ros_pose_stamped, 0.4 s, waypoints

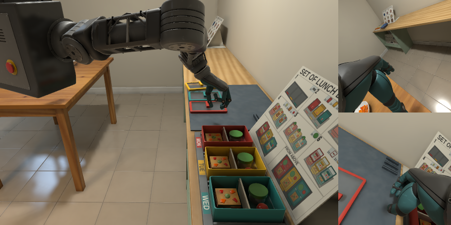R 386 -549 88, 0 0 -100, 31 -95 0, 26, tips 15 26 125, 24 67 125, 6 68 125, -10 40 66. L 380 382 238, 0 0 -100, -100 0 0, 96, tips 15 12 123, 21 -106 124, 4 -106 125, -13 -107 122. Base. Camera -469 -824 495, 77 45 -44, 49 -87 -3
right_pose: {position: {x: 0.3860, y: -0.5487, z: 0.0883}, orientation: {x: -0.988, y: -0.155, z: -0.002, w: 0.000}}
right_gripper: {position: 0.0264}
right_thumb: {thumb_x: 0.0149, thumb_y: 0.0260, thumb_z: 0.1246}
right_index: {index_x: 0.0235, index_y: 0.0671, index_z: 0.1251}
right_middle: {middle_x: 0.0059, middle_y: 0.0675, middle_z: 0.1250}
right_ring: {ring_x: -0.0100, ring_y: 0.0402, ring_z: 0.0662}
left_pose: {position: {x: 0.3803, y: 0.3817, z: 0.2375}, orientation: {x: 0.707, y: -0.707, z: 0.000, w: 0.000}}
left_gripper: {position: 0.0960}
left_thumb: {thumb_x: 0.0150, thumb_y: 0.0120, thumb_z: 0.1231}
left_index: {index_x: 0.0211, index_y: -0.1057, index_z: 0.1242}
left_middle: {middle_x: 0.0040, middle_y: -0.1062, middle_z: 0.1253}
left_ring: {ring_x: -0.0125, ring_y: -0.1069, ring_z: 0.1215}
base: {forward: 0.0000, left: 0.0000, turn_left: 0.000}

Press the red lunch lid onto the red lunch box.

right_pose: {position: {x: 0.5000, y: -0.4699, z: 0.0697}, orientation: {x: -0.973, y: -0.233, z: -0.004, w: -0.002}}
right_gripper: {position: 0.0263}
right_index: {index_x: 0.0233, index_y: 0.0674, index_z: 0.1250}
right_middle: {middle_x: 0.0059, middle_y: 0.0676, middle_z: 0.1250}
right_ring: {ring_x: -0.0100, ring_y: 0.0402, ring_z: 0.0669}
left_pose: {position: {x: 0.3803, y: 0.3818, z: 0.2373}, orientation: {x: 0.707, y: -0.707, z: 0.000, w: 0.000}}
base: {forward: 0.0001, left: 0.0000, turn_left: 0.000}
